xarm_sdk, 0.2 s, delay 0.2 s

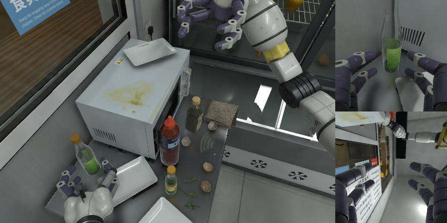R 780 -376 520, -9 99 -11, -100 -9 0, 110, tips 30 -68 234, 29 68 234, -29 67 234, -29 -67 234. L 941 86 71, 78 -51 -36, -54 -84 0, 90, tips 30 58 234, 29 -58 235, -29 -57 235, -29 57 235. Camera 467 187 871, 41 -51 -76, -78 -62 0
right.set_servo_cartesian([780.5, -376.3, 520.4, 179.9, 83.9, -85.1])
right.set_gripper_position(464)
right.move_thumb(29.6, -67.9, 234.4)
right.move_index(29.5, 67.7, 234.3)
right.move_middle(-29.5, 67.2, 234.2)
right.move_ring(-29.5, -67.5, 234.4)
left.set_servo_cartesian([941.4, 85.7, 71.0, -180.0, -69.0, -33.0])
left.set_gripper_position(380)
left.move_thumb(29.6, 57.6, 234.4)
left.move_index(29.5, -58.1, 234.6)
left.move_middle(-29.5, -57.2, 234.6)
left.move_ring(-29.5, 57.3, 234.6)

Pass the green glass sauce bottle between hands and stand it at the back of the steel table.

right.set_servo_cartesian([780.2, -376.1, 520.4, 179.9, 83.8, -85.0])
right.set_gripper_position(465)
right.move_thumb(29.6, -67.2, 234.0)
right.move_index(29.5, 68.2, 234.0)
right.move_middle(-29.5, 67.0, 234.2)
right.move_ring(-29.5, -67.3, 234.0)
left.set_servo_cartesian([892.0, 118.0, 120.4, -180.0, -68.8, -33.2])
left.move_thumb(29.6, 58.3, 234.1)
left.move_index(29.5, -58.8, 234.7)
left.move_middle(-29.5, -57.7, 234.6)
left.move_ring(-29.5, 57.7, 234.6)
